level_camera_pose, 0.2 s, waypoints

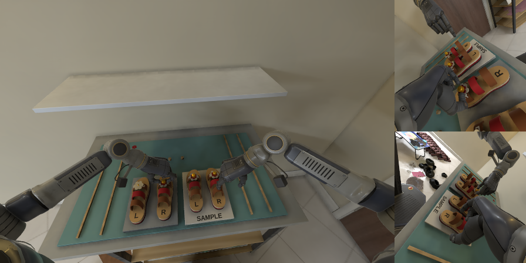R 119 531 277, 0 100 0, -99 0 -12, 43, tips 15 7 125, 15 87 125, 7 43 74, -10 40 66, -22 39 59. L -136 582 322, 5 100 0, -99 5 -9, 13, tips 17 -27 107, 17 -67 108, 7 -44 74, -10 -40 66, -21 -39 59. Base. Camera 669, 0 68 73, 100 0 0
R530633319500600500401500488043t500500500i500500500m500500500r500500500l500500500 L466645330505600500401505491013t500500500i500500500m500500500r500500500l500500500 B500500500

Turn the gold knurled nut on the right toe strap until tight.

R530633319501600500401501488044t500499500 L466645330505600503415506448013r500500499
